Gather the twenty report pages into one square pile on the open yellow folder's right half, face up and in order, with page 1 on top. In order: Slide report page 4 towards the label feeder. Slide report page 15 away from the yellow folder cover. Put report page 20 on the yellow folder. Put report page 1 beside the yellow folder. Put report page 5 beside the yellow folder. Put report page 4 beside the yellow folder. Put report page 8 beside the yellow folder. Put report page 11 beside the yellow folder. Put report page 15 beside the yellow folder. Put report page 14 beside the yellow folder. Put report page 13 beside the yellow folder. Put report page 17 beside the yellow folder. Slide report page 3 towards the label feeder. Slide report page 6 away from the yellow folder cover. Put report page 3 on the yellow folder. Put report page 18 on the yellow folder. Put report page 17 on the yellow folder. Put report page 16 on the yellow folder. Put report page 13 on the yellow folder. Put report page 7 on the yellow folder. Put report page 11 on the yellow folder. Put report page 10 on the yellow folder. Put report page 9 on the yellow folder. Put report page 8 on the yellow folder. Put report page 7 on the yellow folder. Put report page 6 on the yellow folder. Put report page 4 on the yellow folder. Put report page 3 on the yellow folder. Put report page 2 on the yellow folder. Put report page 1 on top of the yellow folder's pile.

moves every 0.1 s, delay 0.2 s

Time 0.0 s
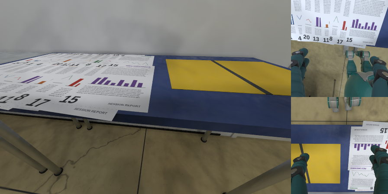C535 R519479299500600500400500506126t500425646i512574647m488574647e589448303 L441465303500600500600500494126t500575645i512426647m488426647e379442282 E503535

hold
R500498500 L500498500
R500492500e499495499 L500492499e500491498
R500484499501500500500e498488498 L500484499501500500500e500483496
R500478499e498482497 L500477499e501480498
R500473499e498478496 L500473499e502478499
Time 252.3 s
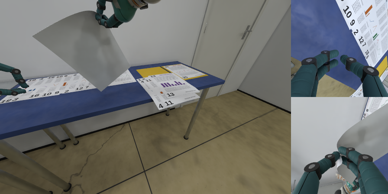C535 R467491354424519562515598488000t500493647i512505649m488506648e580470292 L385545331517587547530450581003t500510645i512490647m488490647e363473234 E500535

R547496518500502501500
R550499517500502501500
R551501517500503500500
R551501517500503500500
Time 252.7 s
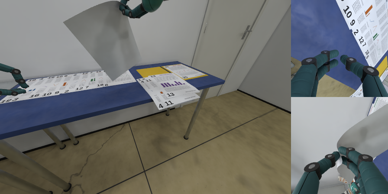C535 R486486363425517564513598488000t500493647i512505649m488506648e592465288 L385546331517587547530450581003t500510645i512490647m488490647e363473234 E500535

R551501517500503500500
R550500517500503500500
R550500517500503500500
R550501516500503500500
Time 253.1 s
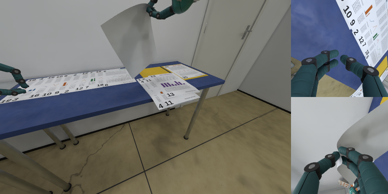C535 R509486371428517568512598488000t500493647i512505649m488506648e604464282 L385546331517587547530450581003t500510645i512490647m488490647e363473234 E500535

R551500517500503500500
R550500517500503500500
R550500517500503500500
R551501517500503500500
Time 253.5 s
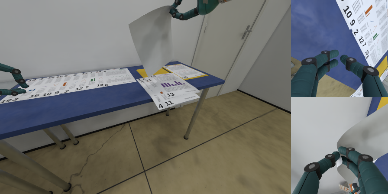C535 R531486379431517571512598487000t500493647i512505649m488506648e612463276 L385545331517587547530450581003t500510645i512490647m488490647e363473234 E500535

R539501512e504498496
R518500506501501500500
hold
hold
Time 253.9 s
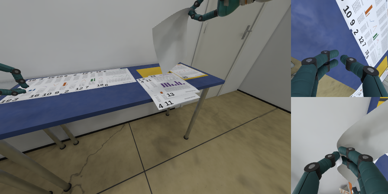C535 R550486385434517573511599487000t500493647i512505649m488506648e615463273 L385545331517587547530450581003t500510645i512490647m488490647e363473234 E500535

hold
hold
hold
B500500501
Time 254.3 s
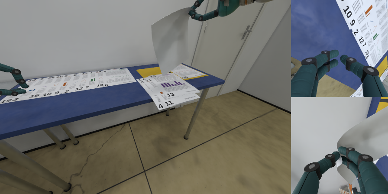C535 R550487385434517573511599487000t500493647i512505649m488506648e615464273 L385546331517587547530450581003t500510645i512490647m488490647e363474234 E500535

R500500500 B502496510
B506490526
B510483543
B513478554
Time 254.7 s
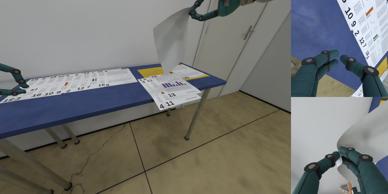C535 R550486385434517573511599488000t500493647i512505649m488506648e616464272 L385546331517587547530450581003t500510645i512490647m488490647e363474235 E500535

B513477557
B512480552
B509485539
B505492520
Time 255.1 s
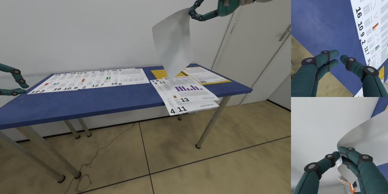C535 R550487385434517573511599487000t500493647i512505649m488506648e615464270 L385545331517587547530450581003t500510645i512490647m488490647e362473236 E500535

hold
hold
hold
hold
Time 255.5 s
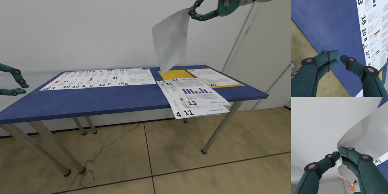C535 R550487385434517573511599487000t500493647i512505649m488506648e615464273 L385546331517587547530450581003t500510645i512490647m488490647e363473233 E500535

hold
hold
hold
R507517492499500499500 L516500487
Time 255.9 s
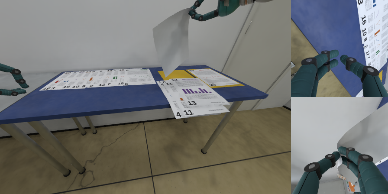C535 R550487385434517573511599487000t500493647i512505649m488506648e615464273 L385546331517587547530450581003t500510645i512490647m488490647e363474233 E500535

R515535483498499498500 L532500474501500500500
R522538477497499497500 L537500469
R525533474496500496500 L537499470501500499500
R525531472495500496500 L537500470
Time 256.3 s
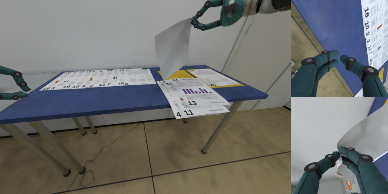C535 R554497380434520572513598485000t500493647i512505649m488506648e618467270 L394546324517586548530449581003t500510645i512490647m488490647e362470231 E500535

R526531471494500495500 L537501470501500499500
R527530472494500495500 L536500471
R527531472494500495500 L534499472
R526531472494499495500 L521500483500500499500
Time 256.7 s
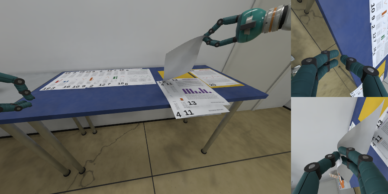C535 R566510368436530571520595478000t500493647i512505649m488506648e626469261 L410546311518585549530448580003t500510645i512490647m488490647e361466227 E500535

R526531472494499495500
R525533474495500495500
R525535476495500494500e506499488
R523536477494500494500m500494498
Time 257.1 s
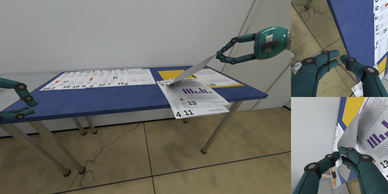C535 R578525355438541567527591470000t500493647i512505649m488506648e632468252 L418546305518585550529447580003t500510645i512490647m488490647e361467225 E500535

R523537479493500494500
R520541481493500494500i500493497
R519540483493500494500
R516540485493500494500
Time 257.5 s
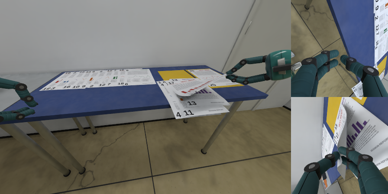C535 R588542345443552563535585462000t500493647i512505648m488506648e634469247 L418546305518585550529447580003t500510645i512490647m488490647e361467225 E500535

R515538488494500494500
R512534490494500495500
R510528493494500495500
R506516496
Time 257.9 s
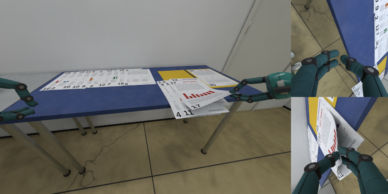C535 R595559339447563558542578454000t500493648i512505648m488506648e634474248 L418546305518585550529447580003t500510645i512490647m488490647e361467225 E500535

hold
R500500500
hold
R500500500
R501501497
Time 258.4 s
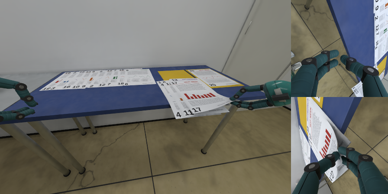C535 R597565337450567555545574451000t500493648i512505648m488506648e632476250 L418546305518585550529447580003t500510645i512490647m488490647e361467225 E500535

R502503495
R502502496t500504497i500497498m500498498
Rt500497498i500504499m500504499
Rt500493498i500509499m500508499
Rt500492499i500510499m500509499
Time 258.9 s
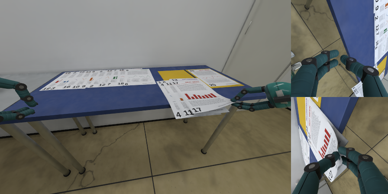C535 R598566336450567555545574451000t500492647i512505648m488506648e633476248 L418546305518585550529447580003t500510645i512490647m488490647e361467225 E500535

hold
Rt500497500i500503500m500503500
Ri500501500
R502500498
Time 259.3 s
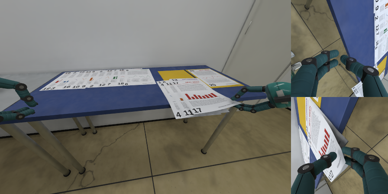C535 R598566336450567555545574451012t500485646i512514647m488514646e633476248 L418546305518585550529447580003t500510645i512490647m488490647e361467225 E500535

R512498486
R524495474501500501500t500496500i500504500m500504500e511491478
R528488470503500503500t500489500i500511500m500511500
R524480472505499505500t500490500m500510500
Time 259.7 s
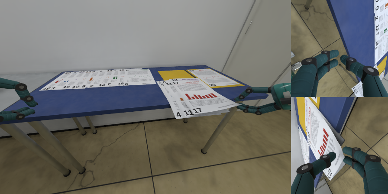C535 R602565332450567555545575451014t500484646i512515647m488515647e634476246 L418546305518585550529447580003t500510645i512490647m488490647e361467225 E500535

R521472477507499506500
R517468481507499506500 L500500500
R511462488504499504500
R504461495502499502500
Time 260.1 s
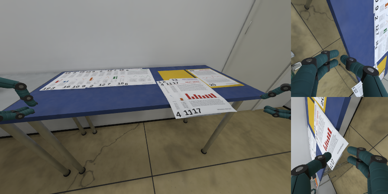C535 R612555321445558560539582457034t500474646i512525647m488525647e639470233 L418546305518585550529447580003t500510645i512490647m488490647e361467225 E500535

R501475499
R500492500
hold
hold
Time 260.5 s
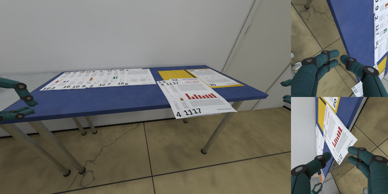C535 R614542318443555561537584460035t500473646i512525647m488525647e640460227 L418546305518585550529447580003t500510645i512490647m488490647e361467226 E500535

hold
L500500500 B503503501
B508508503
B513514505
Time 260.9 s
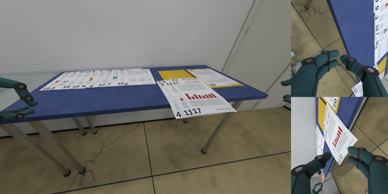C535 R614542318443554561537584460035t500473646i512525647m488525647e640460227 L418545305518585550529447580003t500510645i512490647m488490647e361467226 E500535

B519520508
B524525510
B527528511
B530531512
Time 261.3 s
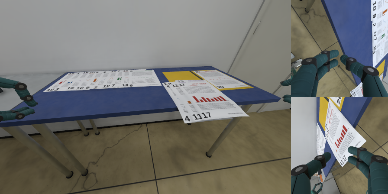C535 R614542318443554561537584460035t500473646i512526647m488525647e641460225 L418545306518585550529447580003t500510645i512490647m488490647e362467225 E500535

B533533513
B534535514
B535536515
B534535514
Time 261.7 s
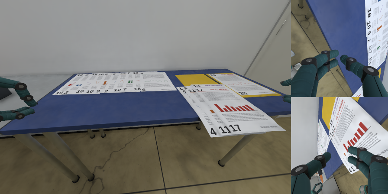C535 R614542318443554561537584460035t500473646i512526647m488525647e642460224 L418545306518585550529447580003t500510645i512490647m488490647e363467224 E500535

B532534513
B530531512
B527528512
B524524510
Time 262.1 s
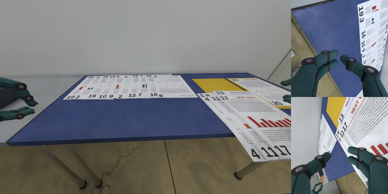C535 R614542318443555561537584460035t500473646i512526647m488525647e642460224 L418546305518585549529447580003t500510645i512490647m488490647e363467224 E500535

B519520508
B514515506
R501500498 B509509504
hold
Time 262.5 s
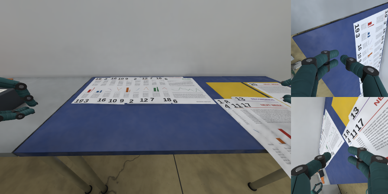C535 R614542318443555561537584460035t500473646i512526647m488525647e641460225 L418546305518585549529447580003t500510645i512490647m488490647e362467225 E500535

hold
hold
hold
hold
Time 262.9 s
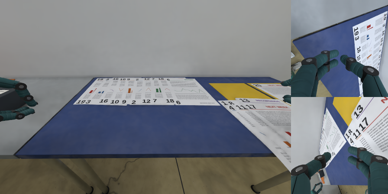C535 R614542318443554561537584460035t500473646i512526647m488525647e640460227 L418545305518585550529447580003t500510645i512490647m488490647e361467226 E500535

hold
hold
hold
hold
R497501501500499501500
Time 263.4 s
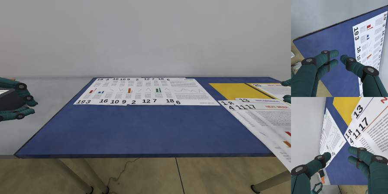C535 R614542318443554561537584460035t500473646i512526647m488525647e640460227 L418545305518585550529447580003t500510645i512490647m488490647e361467226 E500535

R492502503499498501500
R487503506498497502500
R482504508497496503500
R477505509495495504500
R472506511494494504500e497516515
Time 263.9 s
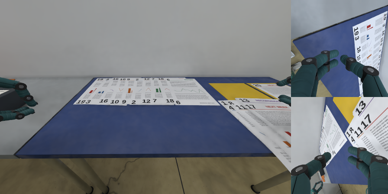C535 R611543320440554559537584460035t500473646i512526647m488525647e640462229 L418546305518585550529447580003t500510645i512490647m488490647e361467226 E500535

R469507514494493503500e496519517
R466508514493493502500e494519521
R464508516491493501500e491517525
R462506518491493499500e488516528
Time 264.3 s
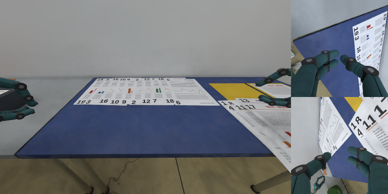C535 R599546324432555548536582456035t500473646i512526647m488525647e639469235 L418545306518585550529447580003t500510645i512490647m488490647e361467226 E500535

R462509518490494498500e486517530
R462508521490495496500e483516532
R462507523491496493500e480514533
R463504525492498492500e478511533
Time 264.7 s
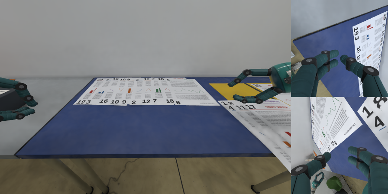C535 R582549331428561532542576449035t500473646i512526647m488525647e634476247 L418546305518585550529447580003t500510645i512490647m488490647e361467226 E500535

R465504526493500490500e475509532
R466502527494503489500e473507531
R467496530496505489500e472503530
R469496529497506488500e471502529
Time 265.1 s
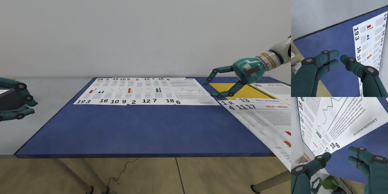C535 R566552341435573521552563442035t500473646i512526647m488525647e624482262 L418545305518585549529447580003t500510645i512490647m488490647e361467226 E500535

R472493530499507488500e471500526
R474489529501508490500e472498523
R475488527502509491500e473498521
R477487525503509492500e475497518
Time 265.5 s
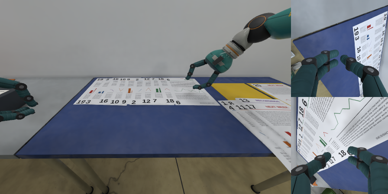C535 R553550355451584522557550435035t500473646i512526647m488525647e611483275 L418546305518585550529447580003t500510645i512490647m488490647e361467225 E500535

R480487522504509493500e478496515
R483487519504508494500e481496511
R486488515504506496500e484497509
R490491511503504497500e488497506
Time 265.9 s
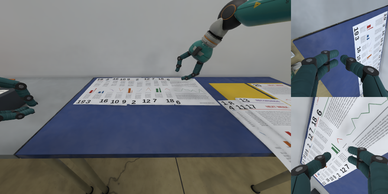C535 R543545366465588531554546430035t500473646i512526647m488525647e599482283 L418545306518585550529447580003t500510645i512490647m488490647e361467226 E500535

R494494507502503498500e492498504
R497498503
hold
hold
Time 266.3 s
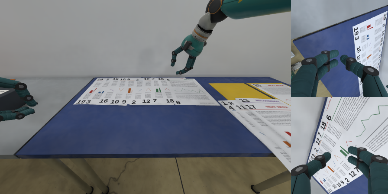C535 R538541372472588538551547428035t500473646i512526647m488525647e594481286 L418546305518585550529447580003t500510645i512490647m488490647e361467226 E500535

R500504500 L512500519500502500500t500503500i500497500m500497500
R500508500 L524500538499504501500t500512500i500488500m500489500
R499511500 L530500545499505501500t500516500i500484500m500485500
R500510501 L531499545499505501500i500487500m500487500
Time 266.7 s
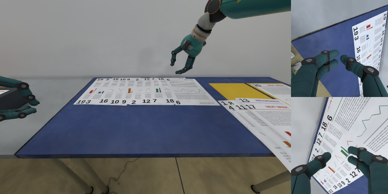C535 R538541372473588538551547428035t500473646i512526647m488525647e593481286 L420546309519585549530447579004t500511645i512490647m488490647e361471228 E500535

R501510500 L531499544499505501500
R501510499 L530500544499505501500
R500510500 L529503544499504500500
R500509500501500500500 L529506544500504500500e532513540
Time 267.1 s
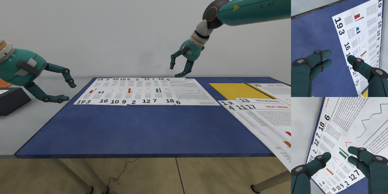C535 R538546372473588538551547428035t500473646i512526647m488525647e592483286 L433546329521586546537449578033t500526646i512475647m488476647e370488247 E500535

R500509500 L528509543500505501500
R500510500 L529511543500505501500
R499509500 L529511543500504501500
R500510499 L528512543500504501500
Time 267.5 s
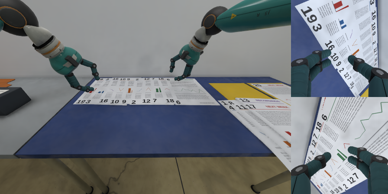C535 R538550372473588539551547428035t500473646i512526647m488525647e592485286 L446548348524587542543451576035t500527646i512474647m488475647e385495265 E500535

R500510500 L528512544500504500500
R500512500 L526515540500504500500
R500522500 L516524525
R500532500500501499500 L504533508
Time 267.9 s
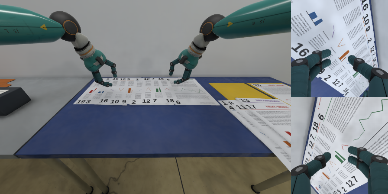C535 R538554372473588539551547428035t500473646i512526647m488525647e591488286 L459554367526588539549453574035t500527646i512474647m488474647e405497280 E500535

R500530500 L498532501
R500520500 L498521500
R501512500 L500511500
hold
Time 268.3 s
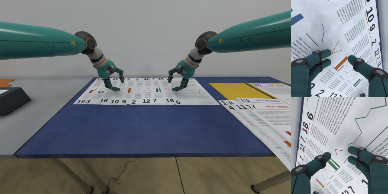C535 R538565372473588539551547428035t500473646i512526647m488525647e587493285 L463566373527588538550453573035t500527646i512474647m488474647e417501283 E500535

hold
hold
R500501500m500501500
hold
R500501500m500502501 L500502500
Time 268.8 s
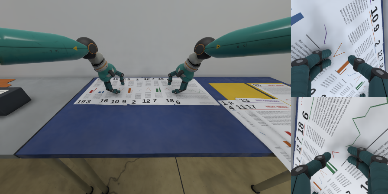C535 R538568372474588539551547428034t500473646i512525646m488524646e586495285 L463568373527588539550453572035t500527646i512475646m488475646e418502283 E500535

Ri500502500
R500502499m500503501 L500502499
R499502493 L499501493i500498501
R497502485 L497501485m500498501
R495502475i500503501m500504501 L495502475i500497501m500497501
R495502467m500505501 L494502467499500500500
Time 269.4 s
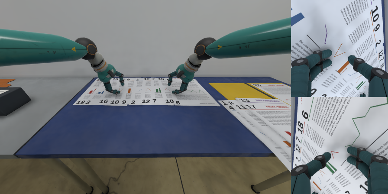C535 R537568370474588539551547428034t500473646i512524646m488524646e588495285 L463568371527588539550453572034t500527646i512476646m488476646e416503282 E500535

R495502463 L494502463i500496501m500496501
R494502463i500504501 L494502463
R494502463m500505501 L494502463i500495501
R494503463m500506502 L494502463m500495501
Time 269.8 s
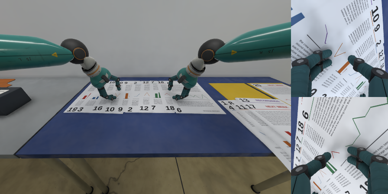C535 R535568356474588539551547428034t500473646i512524646m488524646e598494281 L461568357526588539550453573033t500527646i512476646m488476646e404505276 E500535

R494503463 L494502463i500495501
R494503463 L494503463i500495501
R494503463 L494503463i500495501m500495501
R495503463499499500500i500504502m500507502 L493502464
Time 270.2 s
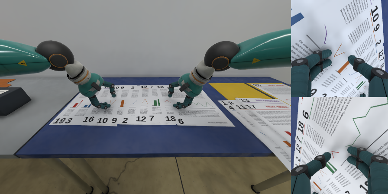C535 R533568340474588540551548428034t500473646i512525646m488524646e605495275 L458568341527588539550453572034t500527646i512476646m488476646e393505267 E500535

R494503463 L493502463i500494501
R494503463i500505502 L494502463m500494501
R495503463i500505501m500508501 L494502464
R495503462 L494503463
